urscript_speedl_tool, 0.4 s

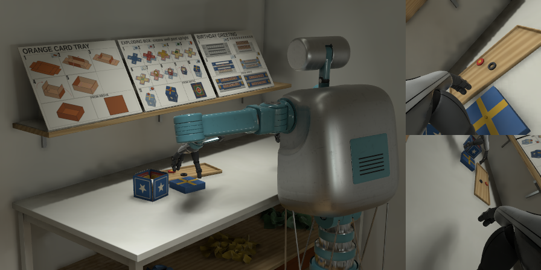R 392 616 2451, 3 98 18, -99 5 -14, 96, tips 15 -27 114, 21 121 115, 4 121 115. L -52 678 2179, 0 100 -1, 66 -1 -75, 96, tips 15 19 119, 21 -113 120, 4 -113 121. Base. Camera 740, 0 24 97, 100 -1 0

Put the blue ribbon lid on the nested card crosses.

speedl(in_tool([0.000, 0.000, 0.000, 0.00, 0.00, 0.00]), a=5) # right
rq_move(0) # right
set_thumb([0.000, 0.000, 0.000]) # right
set_index([0.000, 0.000, 0.000]) # right
set_middle([0.000, 0.000, 0.000]) # right
speedl(in_tool([0.001, -0.001, 0.023, 0.02, 0.01, 0.03]), a=5) # left
rq_move(0) # left
set_thumb([0.000, 0.000, 0.000]) # left
set_index([0.000, 0.000, 0.000]) # left
set_middle([0.000, 0.000, 0.000]) # left
set_base([0.000, 0.000, 0.000])
